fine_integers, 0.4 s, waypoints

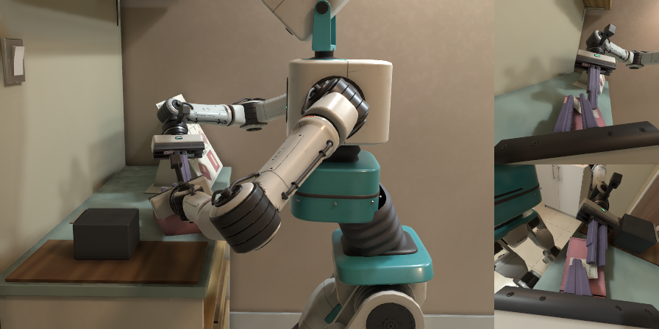R 391 -50 73, -30 66 -69, 91 42 1, 0. L 424 -19 85, 39 -91 -13, -85 -41 34, 16. Base. Camera 104 1290 412, 10 -98 -19, -99 -10 1
39074,-5011,7335,-12892,-20374,-5629,0,42384,-1853,8487,17026,-7388,11753,1647,0,0,0

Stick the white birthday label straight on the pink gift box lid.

38982,-5185,6449,-12980,-20460,-5429,1,42418,-1893,8431,17034,-7378,11729,1647,-1,-2,-1
